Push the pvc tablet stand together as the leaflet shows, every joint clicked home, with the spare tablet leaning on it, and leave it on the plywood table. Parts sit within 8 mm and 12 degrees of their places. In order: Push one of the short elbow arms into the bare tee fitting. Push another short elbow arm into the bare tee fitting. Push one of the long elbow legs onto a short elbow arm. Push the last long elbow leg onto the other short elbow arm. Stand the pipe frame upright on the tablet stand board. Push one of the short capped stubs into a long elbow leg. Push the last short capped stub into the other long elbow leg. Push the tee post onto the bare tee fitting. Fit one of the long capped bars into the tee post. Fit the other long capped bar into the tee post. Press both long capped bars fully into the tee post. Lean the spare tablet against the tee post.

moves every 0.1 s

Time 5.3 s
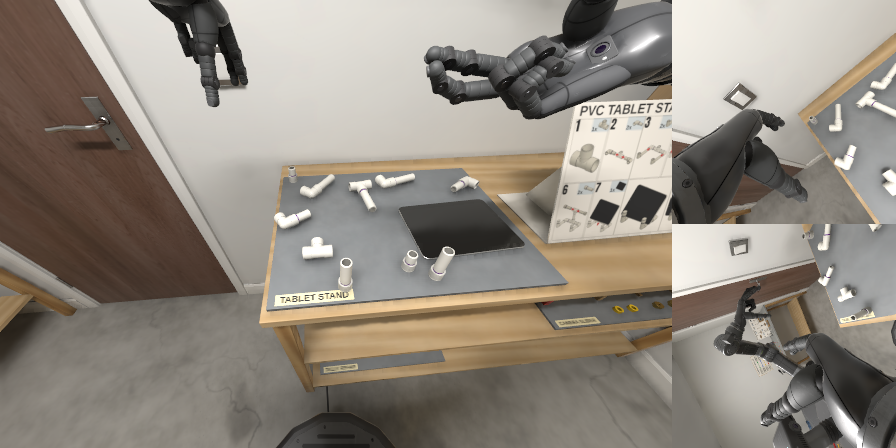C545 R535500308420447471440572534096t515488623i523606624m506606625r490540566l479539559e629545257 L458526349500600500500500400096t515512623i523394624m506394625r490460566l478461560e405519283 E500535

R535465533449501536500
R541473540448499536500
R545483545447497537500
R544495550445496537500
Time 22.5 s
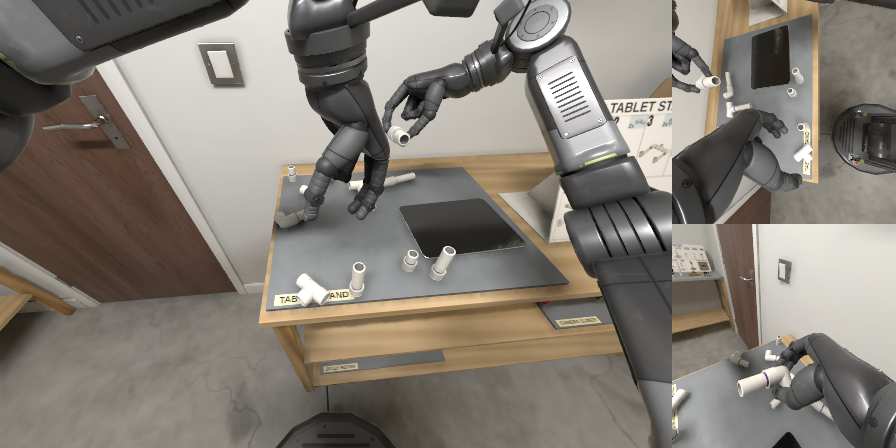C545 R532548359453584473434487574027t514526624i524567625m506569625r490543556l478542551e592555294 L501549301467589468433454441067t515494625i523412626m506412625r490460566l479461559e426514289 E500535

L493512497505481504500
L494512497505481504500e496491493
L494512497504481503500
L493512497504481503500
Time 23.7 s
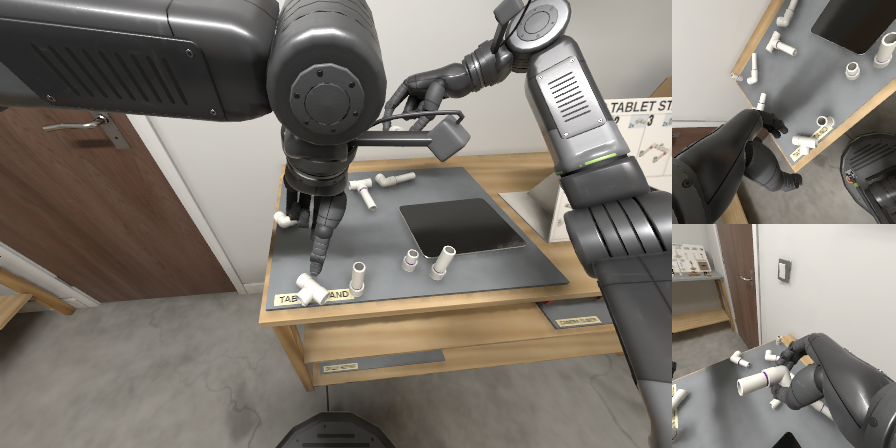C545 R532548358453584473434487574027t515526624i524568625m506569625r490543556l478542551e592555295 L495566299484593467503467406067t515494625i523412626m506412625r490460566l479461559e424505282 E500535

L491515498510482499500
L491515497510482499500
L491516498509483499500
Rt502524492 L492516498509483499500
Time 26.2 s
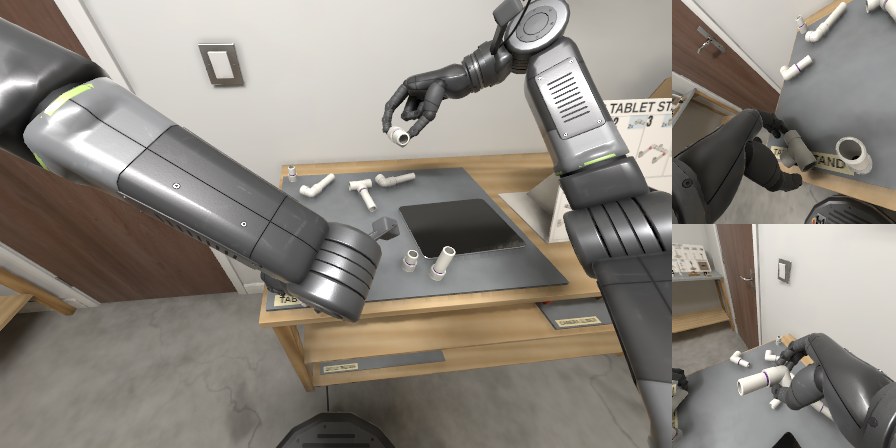C545 R532549359453584473434487574026t515527624i524567625m505568625r490543556l478542551e592555295 L487596299500600500566500424067t515494625i523412626m506412625r490460566l479461559e438505285 E500535

L499506499
hold
Rt502525492
hold
Lt500496500i500504500m500506500
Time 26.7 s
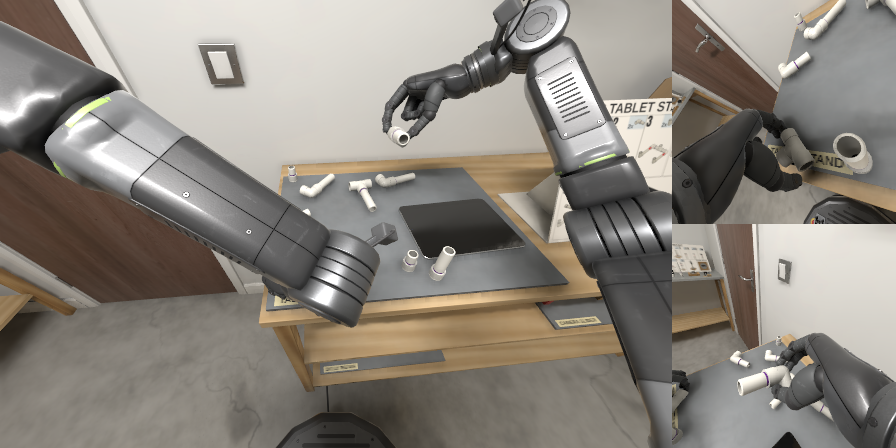C545 R532549359453584473434487574026t515526624i524567625m505568625r490543556l478542551e592555295 L487598299500600500566500424067t515494625i523412626m506412625r490460566l479461559e439506286 E500535

Lt500491500i500510500m500511500
Rt502524492i498488497m501489496 Lt500490500i500511500m500512500
Lt500491500i500511500m500512500
Lt500491500m500505500
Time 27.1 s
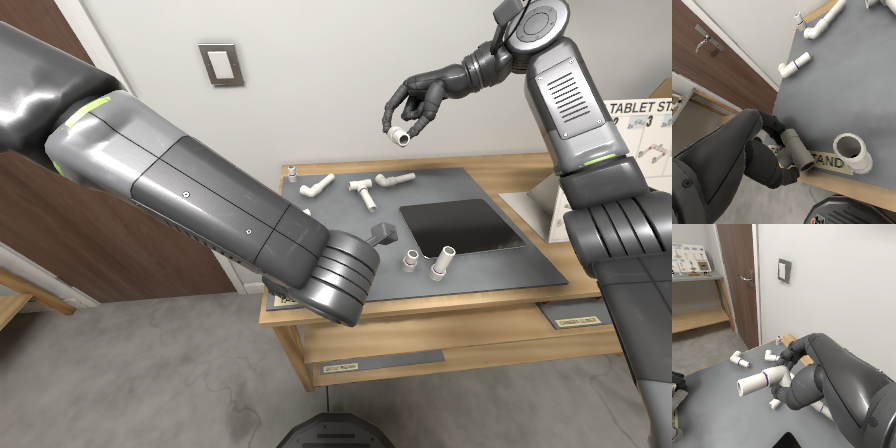C545 R532549359453584473434487574027t515526624i524567625m507568625r490543556l478542551e592555295 L487598299500600500566500424042t515483625i523426626m506427625r490460566l479461559e439506286 E500535

Lt500491500i500506500m500505500
Ri498489497m499490497 Lt501496499i500504499m500503499
Lt502484496i499511497m500509497r500499498l500500498
Rt502523493 Lt503473492i498516496m500513496r500500497
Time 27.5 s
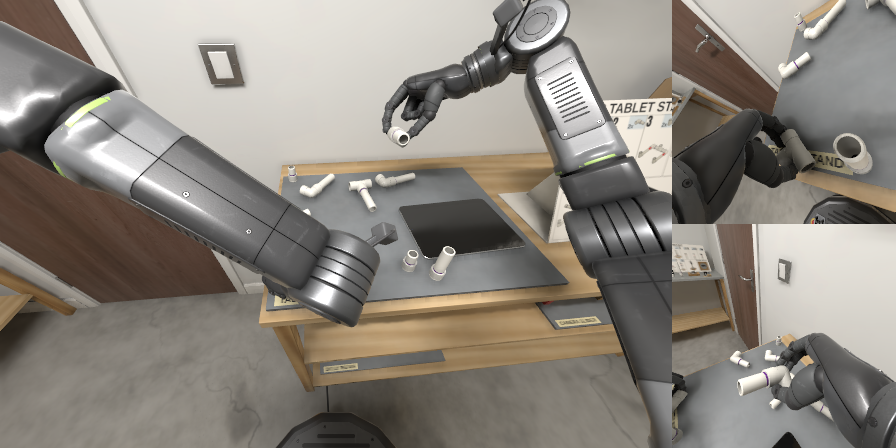C545 R532549359453584473434487574027t515526624i524567625m506568625r490543556l478542551e592555295 L487598299500600500566500424032t515478624i524427625m506434623r490459565l478461558e439506286 E500535

Lr500500497l501500497
Lt503475493i498520496m499508498r500500497
Lt503478494i498518496m499504499r500500497l501499498
L499497499t503482496i498516497m500502500r500500497l501499498
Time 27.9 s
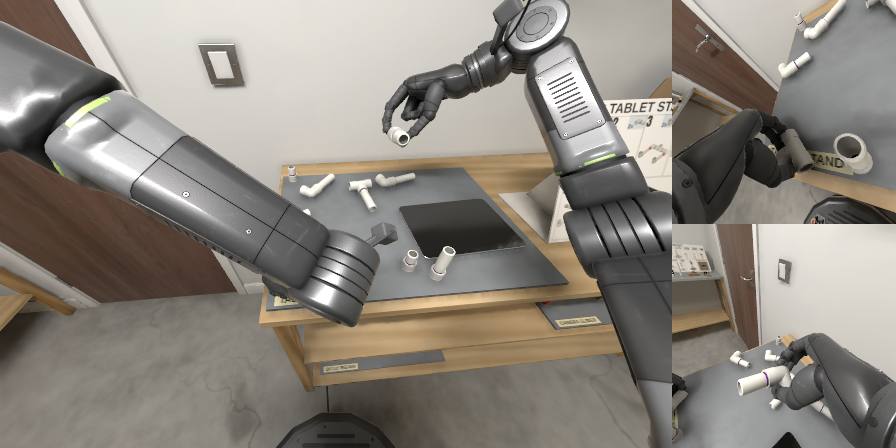C545 R532549359453584473434487574027t515526624i524567625m506568625r490543556l478542551e592555295 L487598299500600500566500424029t513477624i524427626m506440622r490460561l479460555e439506286 E500535

Rt502522493i498489497 L499494499t504485496i498514497m501500500r500500497l500500498
L500489499t503490498i499512498m500498501l500500498
L500483499t503493499i499510499m500497501r500499497l500500498e495489491
Rt502523493 L499478499t502495499i499509498m500497501l500499498e493488489
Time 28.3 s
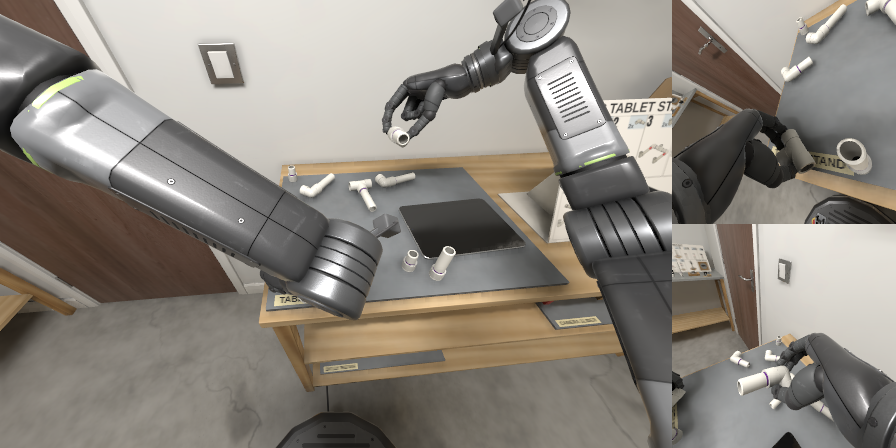C545 R532549359453584473434487574027t515526624i523567625m506568625r490543556l478542551e592555294 L487593299500600500566500424031t515479624i524428626m506437624r490459558l479460553e438504284 E500535

L499475499t502495499i498508499m500497501
L499478499i499507499r499498500l500499500
L499485499t502490499i499507499m500500501
L499491499t502488498i499508498m500502499r499499500
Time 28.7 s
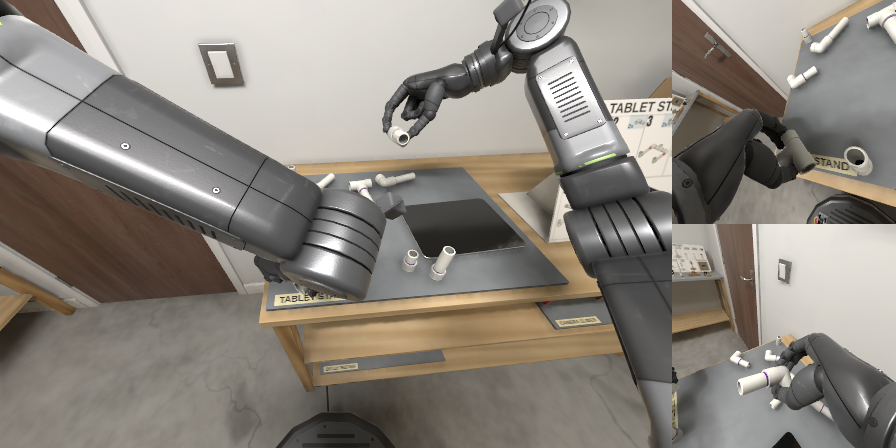C545 R532548359453584473434487574027t515526624i523567625m506568625r490543556l478542551e592555295 L487586299500600500566500424033t515480624i524429626m506436625r490457557l478459552e434500281 E500535

Lr500499499l500500499
Lt502489498
hold
Lt502488498i499510498r500500499
L500499500t502487498m500501500
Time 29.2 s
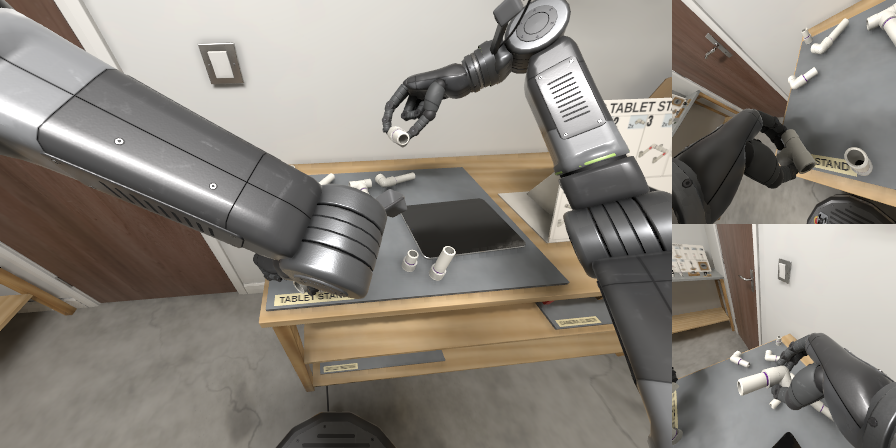C545 R532548359453584473434487574027t515526624i523567625m506568625r490543556l478542551e592555295 L487585299500600500566500425032t515480624i524429626m506437623r490457556l478459551e434500280 E500535

R500497498502501500500 L501496502500499499500
R501496497505503501500 L503493506499496497500t502488498
R503494495509507502500 L506487512497491494500t502489498
R504492493512510502500 L509482518495487491500t502490498i498509498m500499500
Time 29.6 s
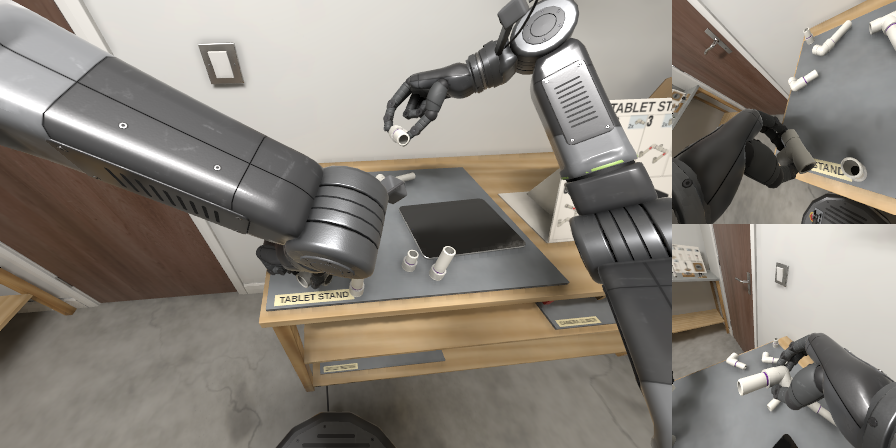C545 R532548358451585480438482576027t515526624i523568625m506568625r490543556l478542551e596557293 L488583301504600498570496428031t515479624i524429626m506438623r490457556l478459551e433501281 E500535

R504489492515511503500 L511478523495485490500t502491499
R504489491516512503500 L512477524495484489500
R504490491516512503500 L513476524495484489500
R504489492516512503500 L513476524495483489500t502489498
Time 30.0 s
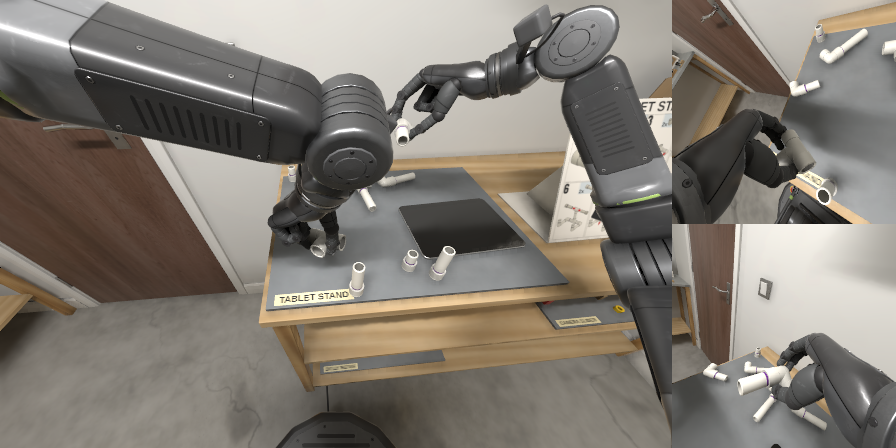C545 R534544356447585506451464580027t515526624i523567625m506568625r490543556l478542551e606563286 L494574311519598493582480446032t515480625i524429625m506437623r490457556l478459551e431503282 E500535

R504489492517512503500 L513476525494483489500
R504490492516513503500 L512477525494483488500
R504491492516513503500 L512477524495483488500
R503491492516512503500 L512477523495483489500e511503504
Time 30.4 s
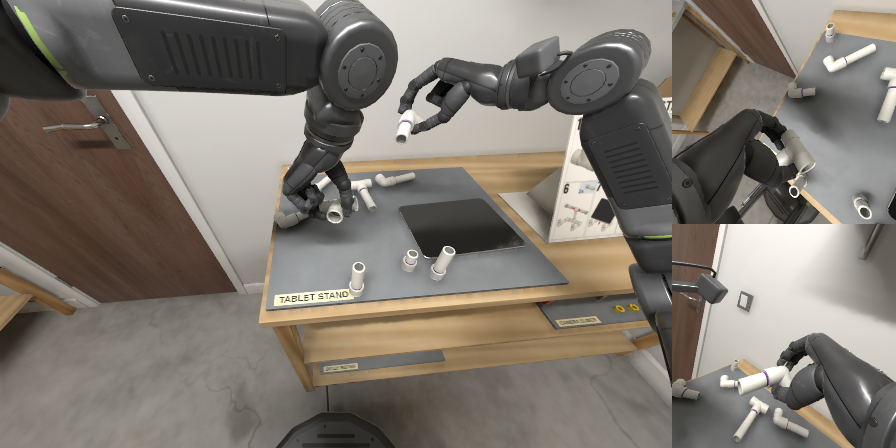C545 R536540355448578534467444576027t515526624i523567625m506568625r490543556l478542551e613567279 L500565321536593492587463468032t515479624i524428626m506437623r490457556l478459551e433505284 E500535

R503490491517512503500 L513477523495484489500
R503491492516512503500 L513477524495484489500
R503491492516512503500 L513477524495483488500
R502491493516512502500 L513477522495484489500
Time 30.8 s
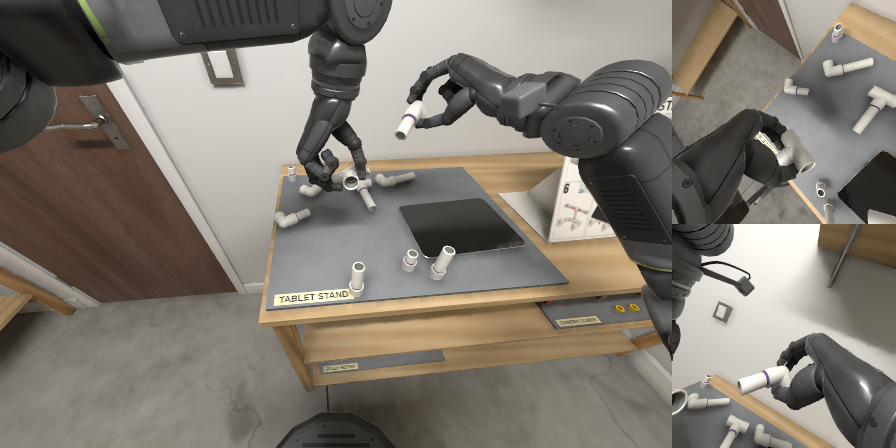C545 R538536353453565559482427566027t515526624i523567625m506568625r490543556l478542551e616572274 L506556331551586495585449492032t515479624i524428626m506437623r490457556l478459551e439507287 E500535

R502491493517513502500 L514478519496487491500
R502491493517513503500 L514481514497491493500
R502491493516512503500 L512486508498495496500
R502491493516512503500 L508490504
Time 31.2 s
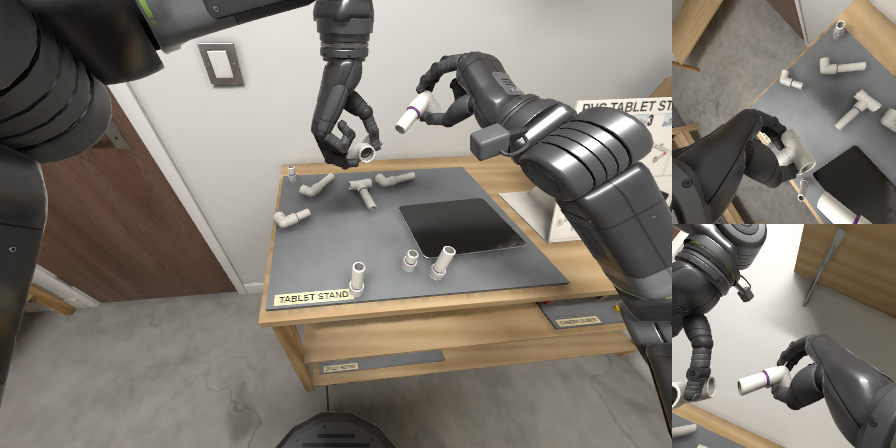C545 R540532351462548579495413550027t515526624i523567625m506568625r490543556l478542551e614580273 L512548337560580498580441506032t515479624i524428626m506437623r490457556l478459551e447509288 E500535

R502492493517513503500 L503495501
R502492493517513503500 L500498500501499500500
R500493494516512502500e480526502
R498496495514511502500e480523502
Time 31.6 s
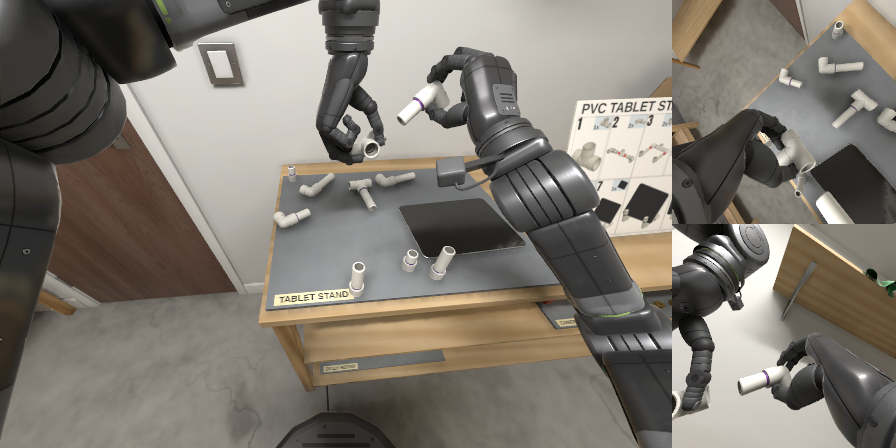C545 R541529350474530592505405532027t515526624i523567625m506568625r490543556l478542551e607591274 L513547338560580499580441507032t515479624i524428626m506437623r490457556l478459551e449509288 E500535

R493501494510508501500e480522502
R488506494506505501500e481520502
R488506495
R490505496501501500500
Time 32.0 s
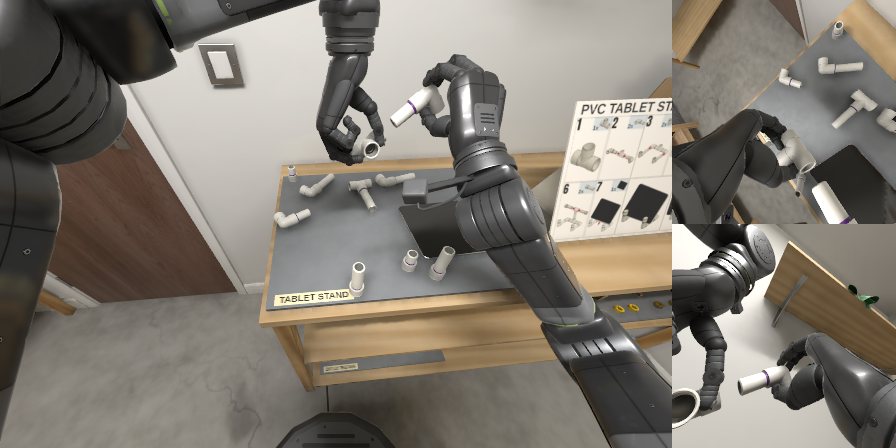C545 R539531348483518597509402519027t515526624i523567625m506568625r490543556l478542551e600599275 L513548338560580499580441507032t515479624i524428626m506437623r490457556l478459551e449509288 E500535

R494503497
hold
hold
hold
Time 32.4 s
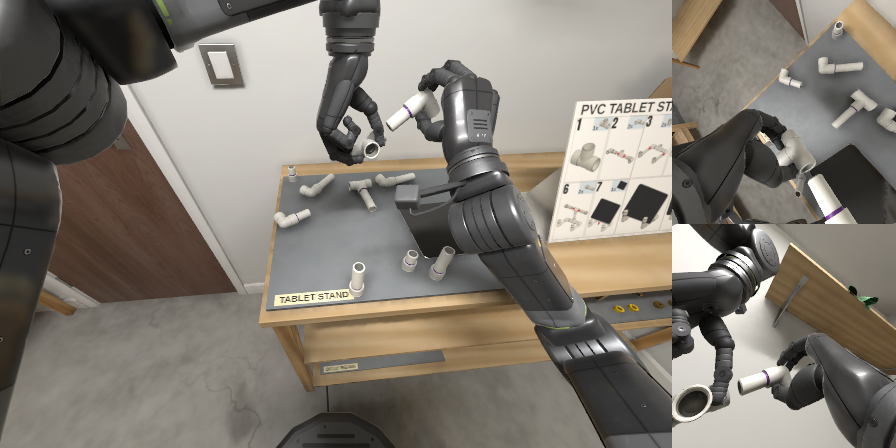C545 R537532348483517597509402519027t515526624i523567625m506568625r490543556l478542551e599600275 L513548338560580499580441507032t515479624i524428626m506437623r490457556l478459551e449509288 E500535

R498500499501499500500
R497502498501498501500
R496504498502498502500
R495504497502498502500
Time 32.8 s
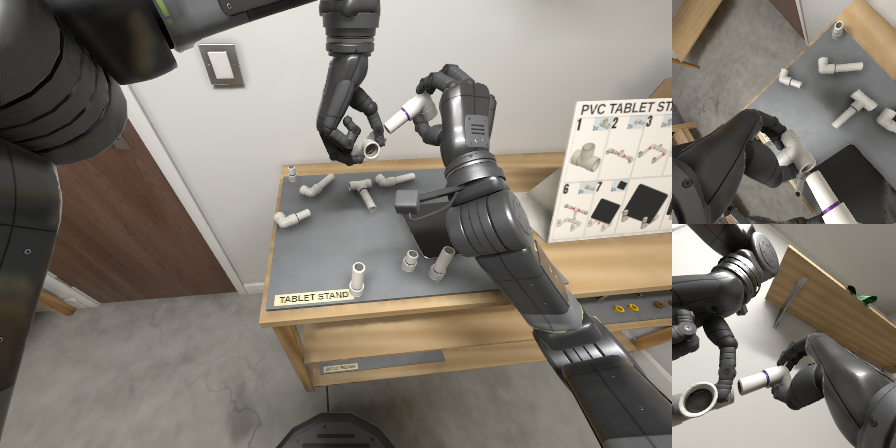C545 R537533347481516597510402518027t515526624i523567625m506568625r490543556l478542551e599601274 L513548338560580499580441507032t515479624i524428626m506437623r490457556l478459551e449509288 E500535

R495504498501498501500
R495502497
R495501498
R494502498 Lt501490498
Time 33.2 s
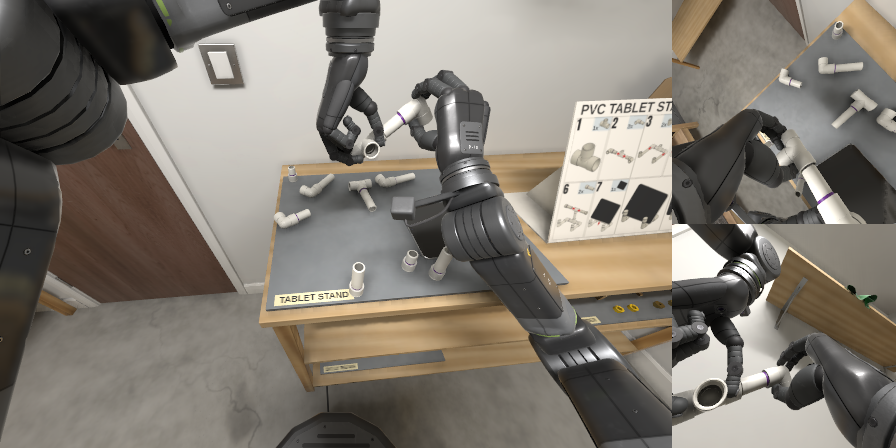C545 R535534347479515597511402517027t515526624i523567625m506568625r490543556l478542551e598603273 L513548338560580499580441507032t515479624i524428626m506437623r490457556l478459551e449509288 E500535

R494502498t501523493
R494503497
R494502497
R495501498 Lt501488498i499510498m500501500
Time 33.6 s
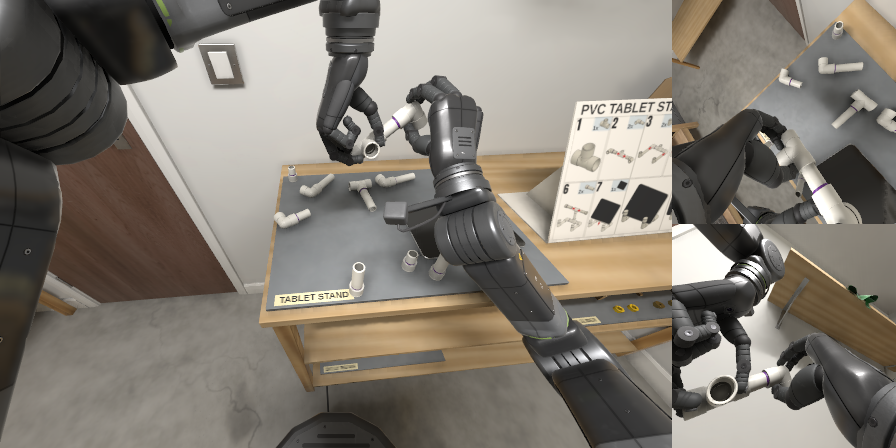C545 R533536346479515597511402517027t514526624i523567625m506568625r490543556l478542551e596605273 L513548338560580499580441507032t515479624i524428626m506437623r490457556l478459551e449509288 E500535

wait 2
R499499499
hold
Lt502490498m500499500
R497500498 L499498499i499509498
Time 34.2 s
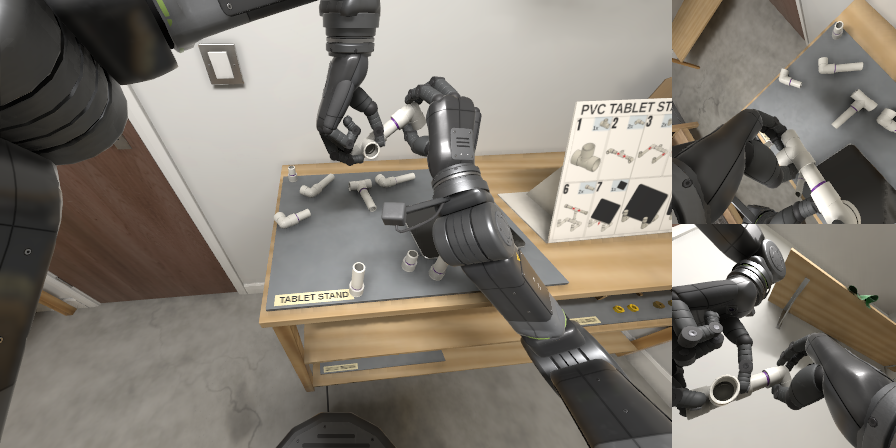C545 R533536346479515597511402517027t514526624i523567625m506568625r490543556l478542551e595605273 L513548338560580499580441507031t515479624i524428626m506438623r490457556l478459551e449509288 E500535

R494502497499501500500 L500498499
R492503497 L501497499i499510498
R493502498 L501497499t501489498
R495502498 L502496500t501489498i499512498m500501500
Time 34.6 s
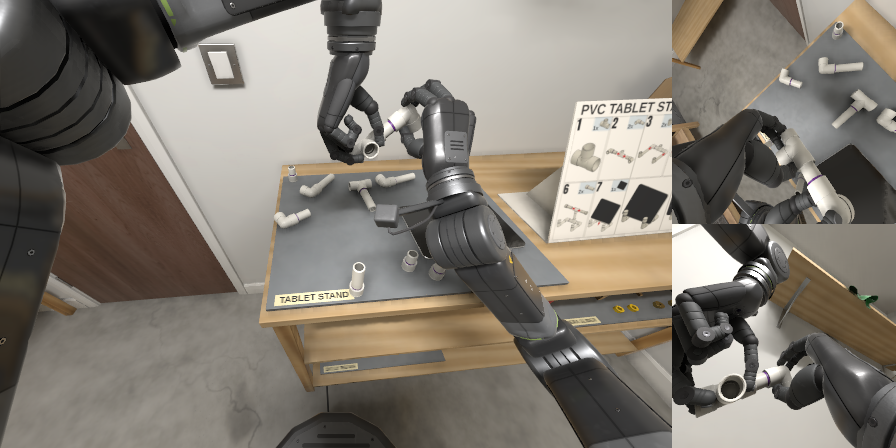C545 R531537346480515597511402518027t514527624i523568625m505569625r490543556l478542551e593606274 L514547339559581499580441507030t515477624i524426626m506437623r490457556l478459551e450509288 E500535

hold
Rt502521494m501488496 Lt501492499
hold
hold
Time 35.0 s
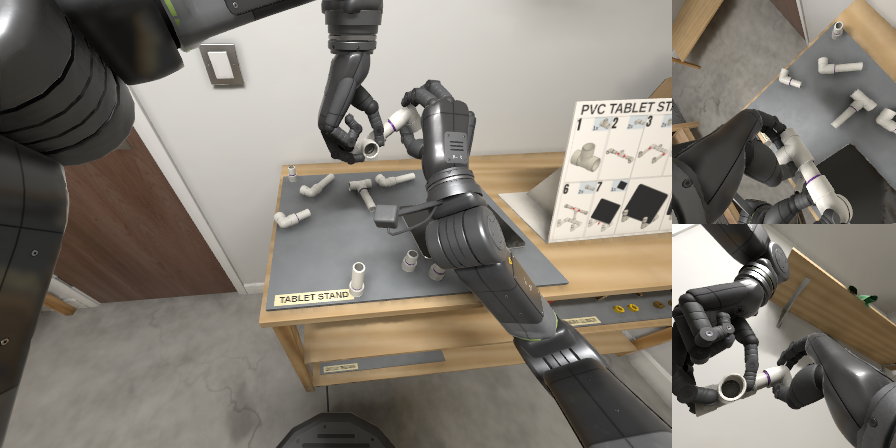C545 R531537346481515597511402518027t513527624i523568625m506570625r490543556l478542551e593607274 L514547339559581499580441508030t515476624i524425626m506437624r490457556l478459551e450509288 E500535

R497500499500498500500t503520494 L499499498t502495499i498513498
R499499499501498500500 L498500498t502496499m500499500
R500499500 L498499498t502497499i499512498
R499499499501499500500
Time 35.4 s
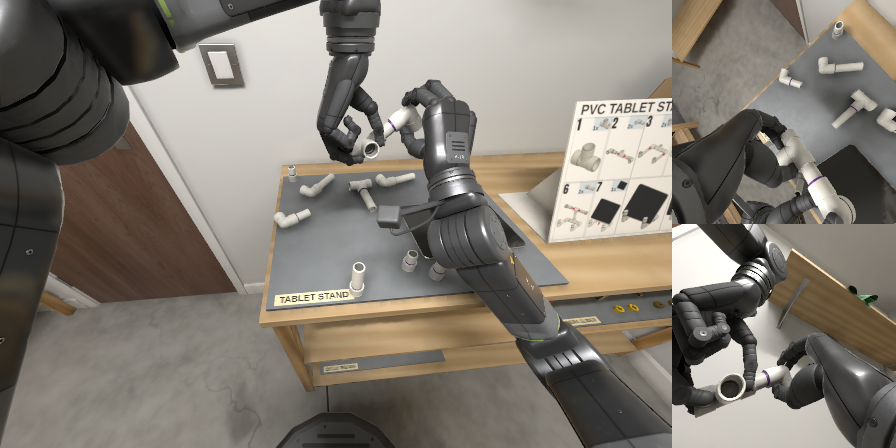C545 R531537346479515597511402517027t514527624i523568625m506569625r490543556l478542551e594607273 L514548339560580499580441507032t515479624i524427626m506437624r490457556l478459551e449509288 E500535

Rt502519494i499489497m500489496 Lt501492499
R497500498 L501497499t501489499i498512498m500501500
R495501498 L502496500t501488498m500502500
R494502498 L503496500t502489498
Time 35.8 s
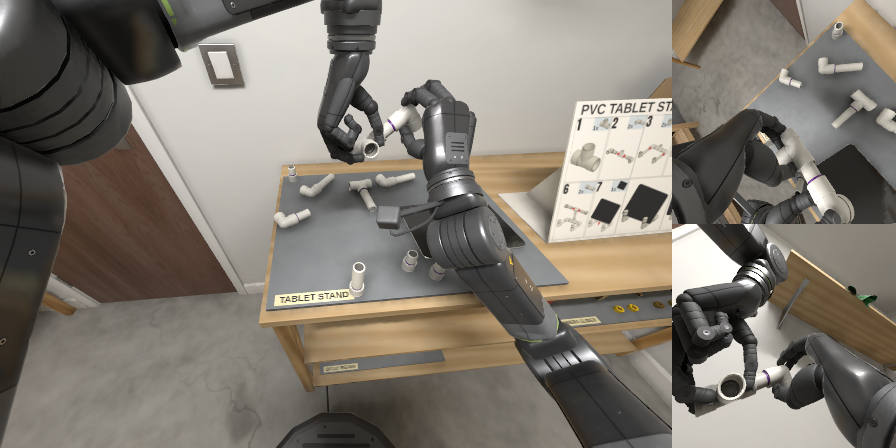C545 R531537346479514597512402517027t514527624i523568625m506570625r490543556l478542551e594607273 L514547339559580499580441507030t515476624i524425626m506438624r490457556l478459551e450509288 E500535

R494503498t503521494i498488497m500488496 L503496500t502493499i499512498m500499500
R493503497 L504496499t502496499i499512498
R493503497t504522493i498487496m500486495 L504495499t501498499i499512498m500499500
R492503497 L505495499
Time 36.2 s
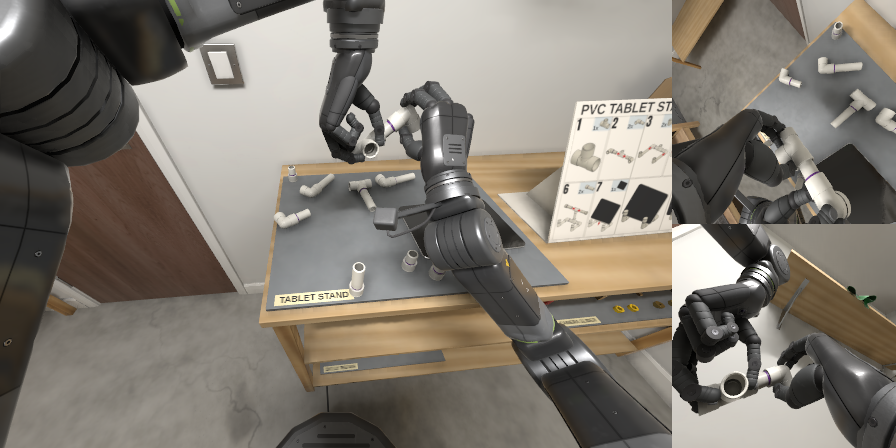C545 R531538346479514597512402516027t513528624i523569625m506571626r490543556l478542551e593608273 L514547339559581499580441508030t515475624i524423626m506436624r490457556l478459551e451509288 E500535

Rt504520494 L504495500t502497500i499515498m500502500
Lt502493499i499519497m500505498
L503496499t503489498i499521497m500508497
Lt503490498
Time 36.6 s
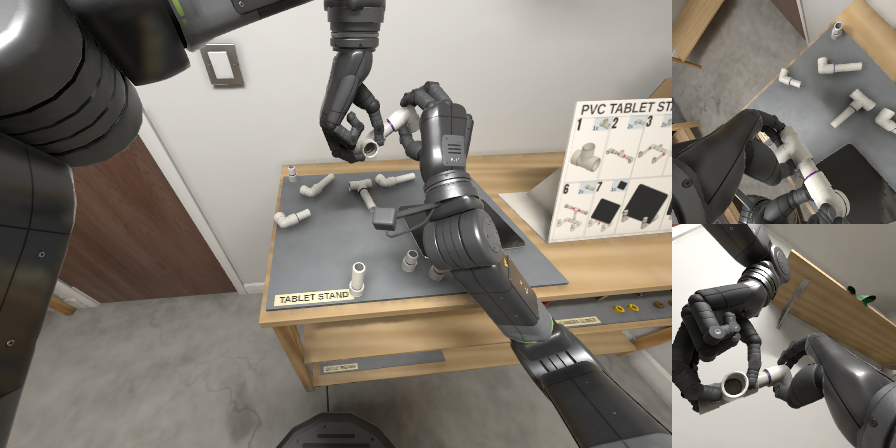C545 R531538346480514597512402516026t513529624i523570625m506571626r490543556l478542551e592608273 L515547339559581499580441508029t515473623i524422626m506436624r490457556l478459551e452509288 E500535

R495501497t505520493i499485496m500484494 L501497498t502492498
R497499498 L499499497t502494499i498520497m499506498
R499498498e506495501 L498500497t502495499i498518497m499505498
R500497499 L496501497t502494499m500503499
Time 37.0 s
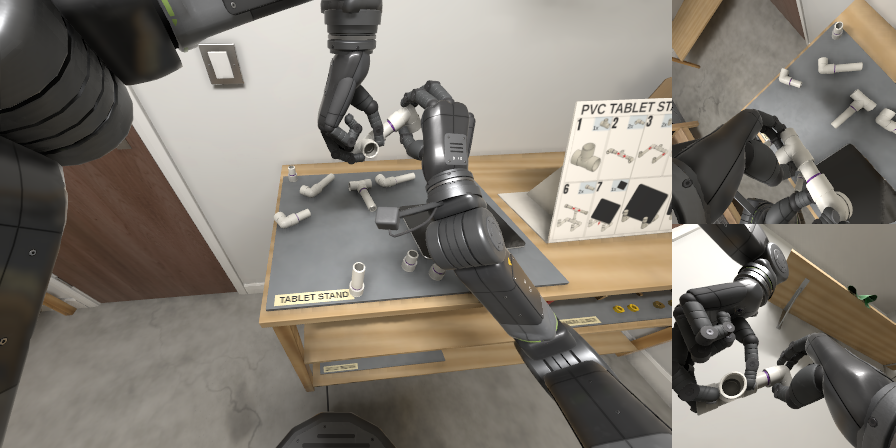C545 R531537346479514597512402517026t515527624i523568625m506569625r490543556l478542551e593607273 L514547339560580499580441507029t515476624i524425626m506438623r490457556l478459551e450509288 E500535

R501496500t504522493 L496501497t502495499i498514498m500501500
R502496500t503523492m500487495 L496501498m500499500
Rt503524492i498488497m500488496 Lt500496499i499509498m500496501
Ri498489497m500489496 Lt500496499i500505499m500495501r500501501l501500501
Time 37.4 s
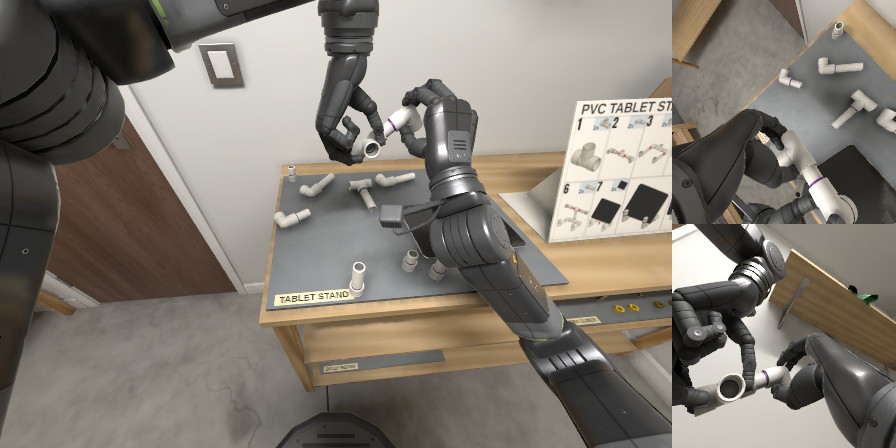C545 R532537346478514597511402517026t515526624i523567625m506568625r490543556l478542551e595606273 L513548338560580499580440507033t515482625i524430625m506437624r490457556l478459551e448509288 E500535

Lt500494499r500501503l501501502
Rt502523492i499490497m500490496 Lt500489498i499505499m500500501
Lt501484498i499507499m500503500r500500501l500500501
Lt501481496i499509498m500505498r500499499l500499499
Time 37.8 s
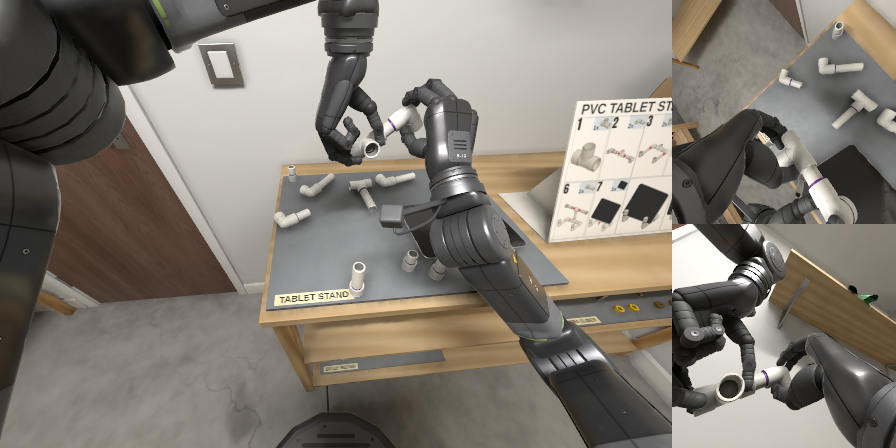C545 R532537346478514597511402517026t515526624i524566625m507567624r490543556l478542551e595606273 L513548338560580499580441507033t515481624i524430626m506436624r490458559l479459553e448509288 E500535

Lt501480496i499510498m500504498r500499498
Rt502525492i498490497 L498500498t501484497m500502499
R501497500 L497500498t501486498i498509498m500499501r500500498l500500499
R502496500 L496500498t500487498
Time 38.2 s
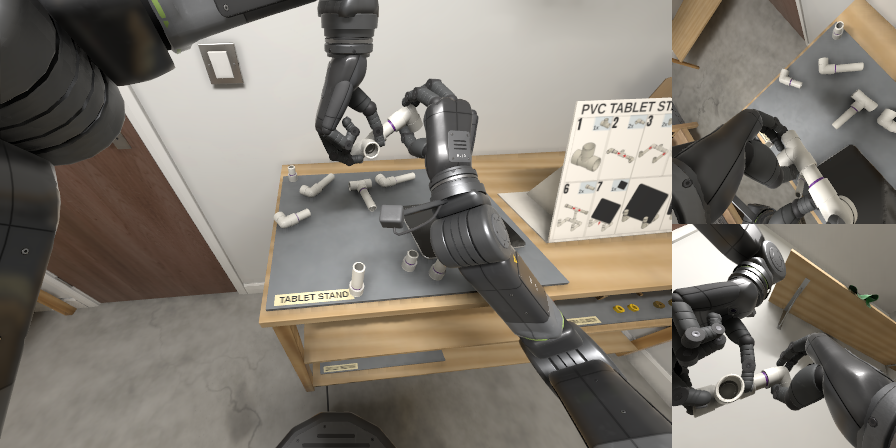C545 R532537346478515596511402517026t516525624i523566625m507567624r490543556l478542551e595606273 L513548338560580499580440507032t515481625i524430626m506439623r490457556l478459551e448509288 E500535

L496501498t500488498i499507499m500498501
R503496500 L495501498t500489498i499505499m500498500
R504495500 L495502497t500490498i499504499
L495502497i499503499m500498500
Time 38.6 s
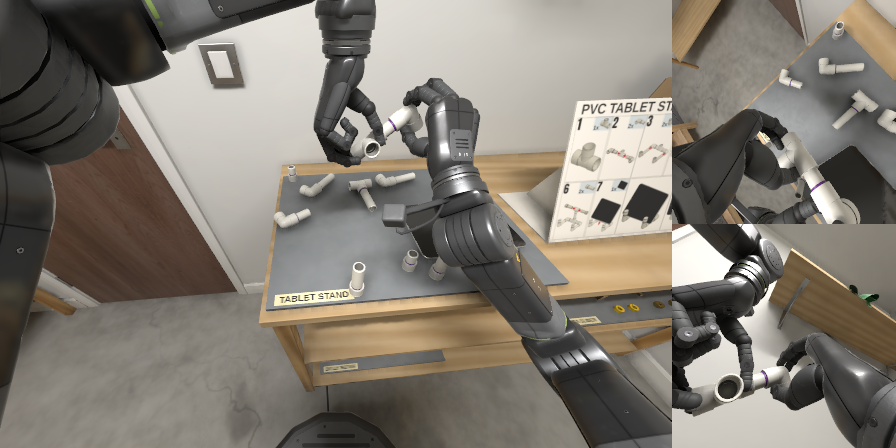C545 R532537346478515596511402518026t516525624i523566625m507567624r490543556l478542551e596605273 L513548338560580499580440507035t515485625i524433625m506437624r490457556l478459551e447509289 E500535

R504495501 Lt500485498m500500501
L495501498t501475496i500503500m500503500
Lt501469494i499504499m500506498
R503495500t500525492m499493497 Lt500473495
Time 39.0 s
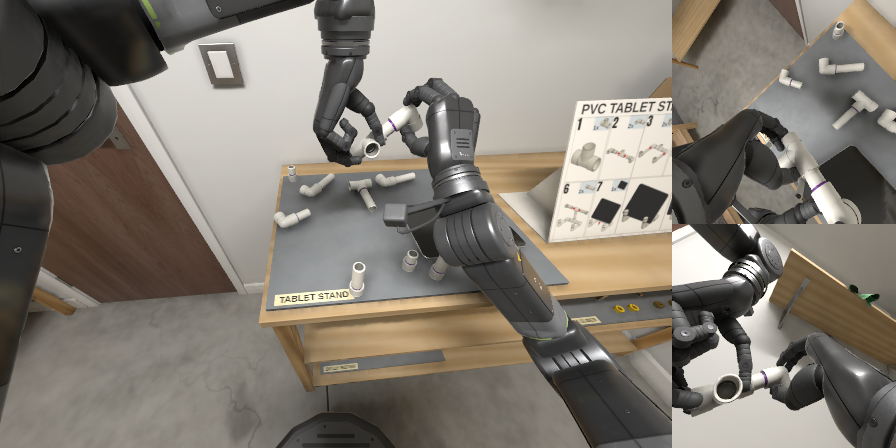C545 R532536346477515596511402518026t517524624i524566624m507566624r490543556l478542551e596605273 L512548338560580499580440507033t516485625i524433625m506440623r490457556l478459551e447509289 E500535

Lt499477496i499504499m500501499
Lt499481497i499503499m500498501
Lt499484497m500496501
R504495501 L495502498t499485498i500502500
R505495501t499526492 Li500501500m500497501
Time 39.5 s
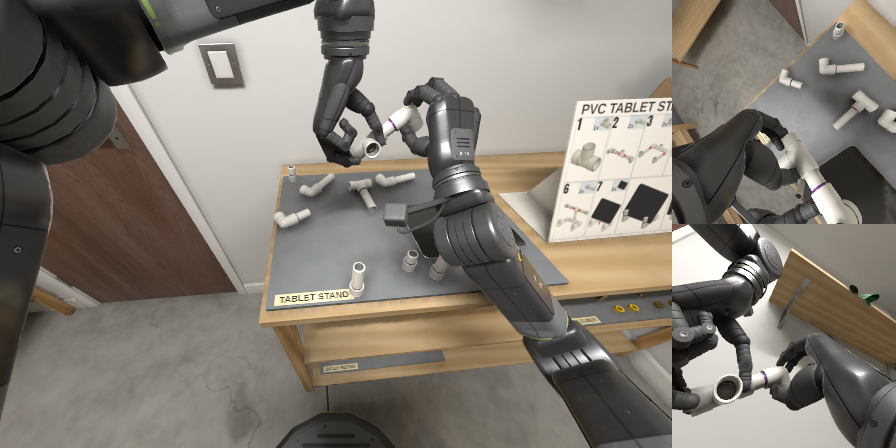C545 R532536346477515596511402518026t517524624i523566624m506565624r490543556l478542551e596605273 L512548338560580499580440507035t516487625i524435625m506437623r490457556l478459551e446509289 E500535

R505494501 L494502497t499481497i500501500m500500501
R505494501 L494503497t500479497i499503499m500501500
R505494501 Lt500477496i499504499m500502499
R506494501t498527492i499492498m500495499 L494503498t500476496
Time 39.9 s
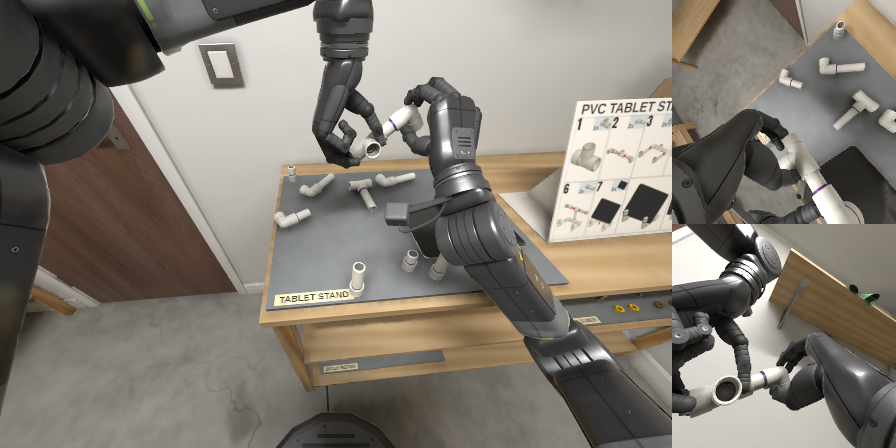C545 R533536346477515596511402518026t517524624i523565624m506564623r490543556l478542551e596605273 L512549338560580499580440506036t516488625i524437624m506438623r490457556l478459551e446509289 E500535

hold
L494502498t500474496m500501500
Rt495526492m501498500 Li499503499
hold
Rt494524493i498493498m500499500
Rt494523493m500499500 Lt500475496
R506494502t493523493i498494498 L493502497i499502499
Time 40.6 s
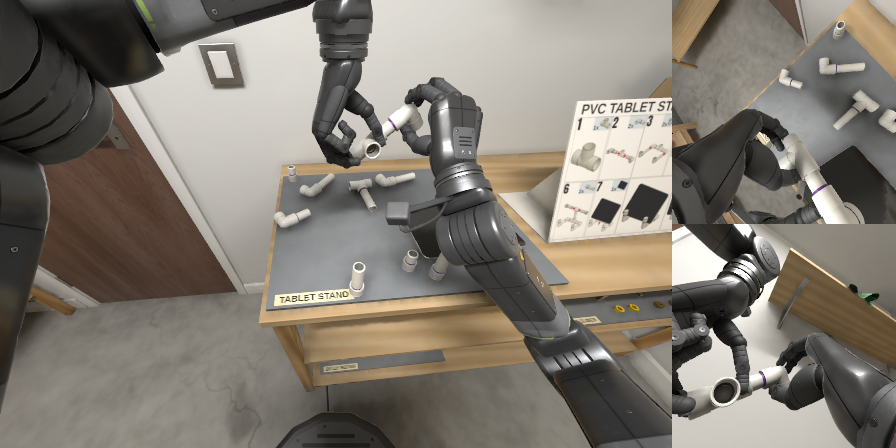C545 R533536346477515596511402518026t518523625i524566625m506564624r490543556l478542551e596605273 L512549338560580499580440506035t516488625i523437624m506439623r490457556l478459551e446509289 E500535

Rt493522493 Lt500476496
R507493502t499522494m499496498 L492503497
Rt499523493i499493498 Lt500474496
Rt498526492i499492498m499495498 Lt500471495i499503499m500501499
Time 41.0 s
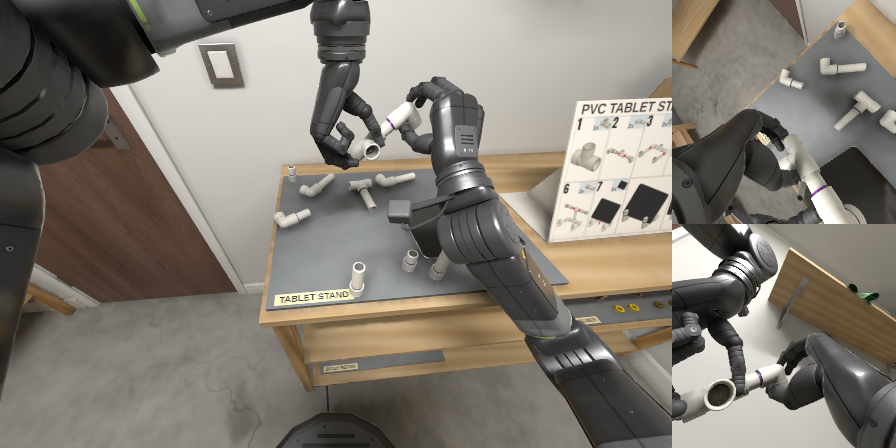C545 R533535346477515596511402518025t523523625i523566624m506560622r490543556l478542551e597605273 L511549337560580499580440506036t516489625i523437624m506439623r490457556l478459551e445509289 E500535

Rt494527492i499491498 Lt500470495i499504499m500502499
Rt493528491m500498499 Lt500469494i499505499
hold
Rt493526492 Lt500471495i499504499
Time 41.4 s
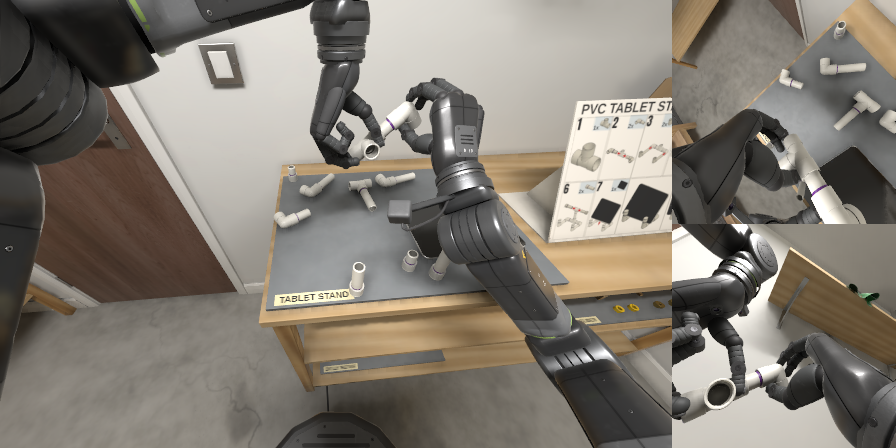C545 R533535346477515596511402518024t524524624i524567625m506558621r490543556l478542551e597604273 L511549337561580499579440506034t516489625i523438624m506441622r490457556l478459551e444509289 E500535

R504495501t494525493i499492498m500501501 L495501498t500472495i499503499m500499500
R503496500t494524493 L497500499t500473496
R502497500t494523494m500502501 L498500499t500474496i500502499m500498501
R501498500t494521494i499493498 L499499499t500476496
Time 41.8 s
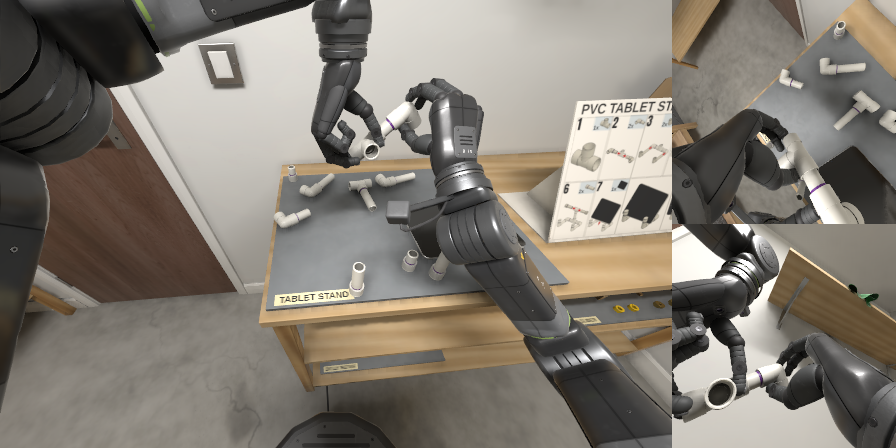C545 R533536346477515596511402518024t523524624i524567625m506559622r490543556l478542551e596605273 L512549338560580499580440507034t516487625i523436625m506440622r490457556l478459551e445509289 E500535

R500499499t494520494m500502500 L499499499t501479497i499504499
R499499499t494519495 L499498499t500482498m500499501
R498499499t495519495i498491498 L500498499t500484498
R498499499t496522494i498488497m500497499 L500497499t501486498i499504499m500498500
